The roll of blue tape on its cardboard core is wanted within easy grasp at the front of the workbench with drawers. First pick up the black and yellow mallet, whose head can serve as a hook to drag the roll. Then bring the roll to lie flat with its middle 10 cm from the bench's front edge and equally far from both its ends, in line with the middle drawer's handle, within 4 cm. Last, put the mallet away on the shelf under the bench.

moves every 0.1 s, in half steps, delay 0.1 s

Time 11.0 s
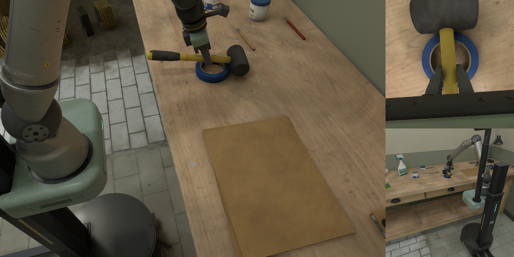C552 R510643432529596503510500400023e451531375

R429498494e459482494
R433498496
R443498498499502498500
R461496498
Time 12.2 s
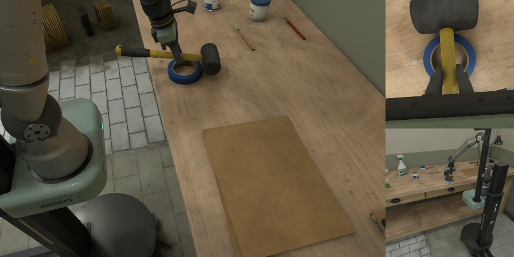C552 R490638430528596502507500400023e437524371

R477452485498500496500
R480470488
R489486492
hold
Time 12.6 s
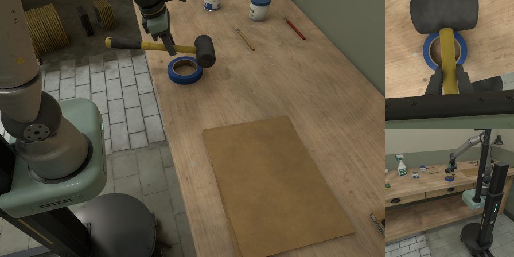C552 R485629428529596502507500400023e427521365

hold
hold
B499500500
B493500500
B481500500
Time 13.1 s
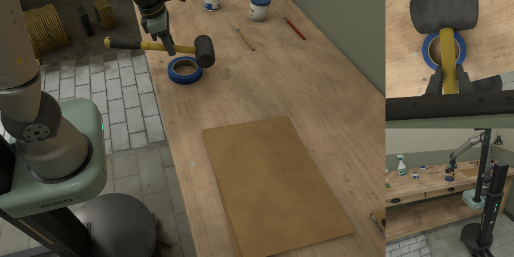C552 R485629427529596501507499400023e426521365

B467500500
B456500501
B447500501
B442500500
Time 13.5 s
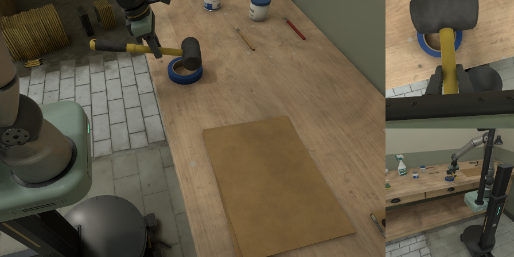C552 R472629424528596501507499400023e414521362

B440500500
B442500501
B446500501
B454500500
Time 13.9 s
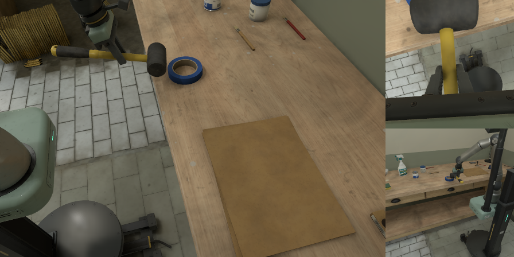C552 R446629418529596502507500400023e388521355

B464500500
B477500500
B490500500
R503498501
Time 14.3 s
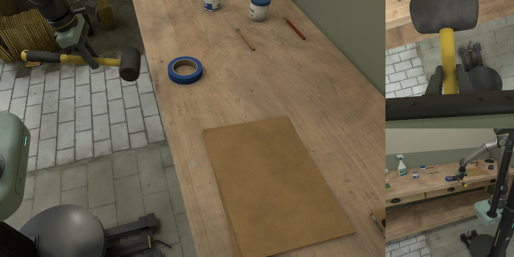C552 R430629414529596502507500400023e372521351

hold
hold
hold
hold
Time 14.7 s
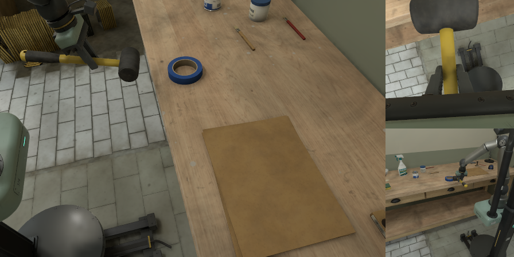C552 R430629414529596502507500400023e372521351

R500500500
R500506500e497508499
R500512500e497516499
R500516500e496522497
R500522500e496526497
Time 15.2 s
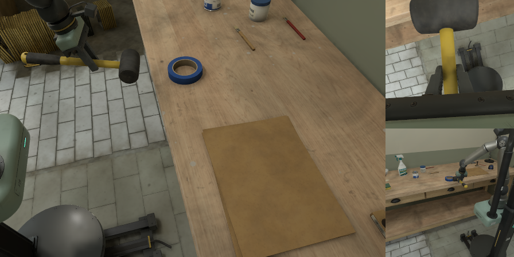C552 R430631414528596501507499400023e372523351

R500528500e495532498
R498534501e497538499
R500540500e498540501
R499546498e502540504
